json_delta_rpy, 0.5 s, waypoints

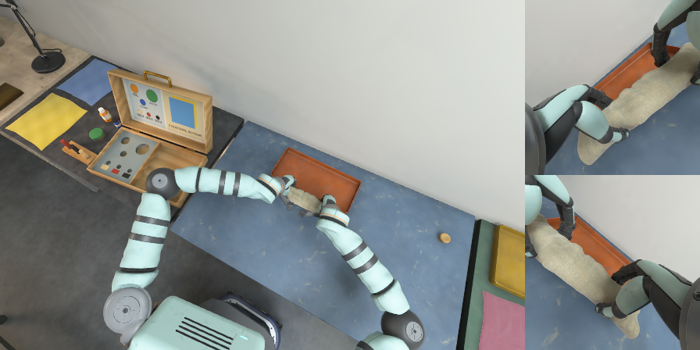R 625 -67 79, -1 17 -99, 100 0 -1, 39, tips 13 15 105, 18 66 105, 3 66 105. L 627 57 79, 0 -17 -99, -100 0 0, 38, tips 13 -15 105, 18 -65 105, 3 -65 105. Base. Camera 268 -47 910, 40 24 -89, 49 -87 -1

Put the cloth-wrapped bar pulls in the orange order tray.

{"right": {"position": {"x": 88.6, "y": 5.1, "z": -21.8}, "rotation": {"roll": 0.2, "pitch": -0.3, "yaw": -0.4}, "grip": 0.29, "thumb": {"thumb_x": 0.9, "thumb_y": 17.4, "thumb_z": -3.6}, "index": {"index_x": -0.3, "index_y": -11.9, "index_z": -1.9}, "middle": {"middle_x": 0.2, "middle_y": -5.5, "middle_z": -1.2}}, "left": {"position": {"x": 88.4, "y": 5.4, "z": -22.0}, "grip": 0.28, "thumb": {"thumb_x": 1.2, "thumb_y": -18.0, "thumb_z": -3.3}, "index": {"index_x": -0.5, "index_y": 9.7, "index_z": -1.1}, "middle": {"middle_x": 0.1, "middle_y": 6.0, "middle_z": -1.4}}}
